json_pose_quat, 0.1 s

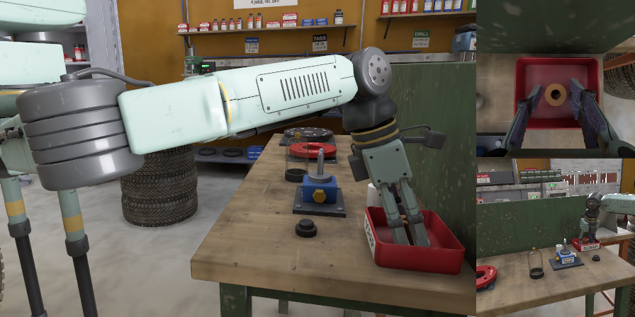R 844 184 912, 34 8 -94, 24 -97 0, 48. Camera 826 -339 1157, -44 86 -27, 89 45 -2
{"arm": {"position": [0.844, 0.184, 0.912], "rotation": [0.020, -0.977, -0.117, -0.178], "gripper": 0.048}}

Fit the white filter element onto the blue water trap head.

{"arm": {"position": [0.844, 0.184, 0.915]}}
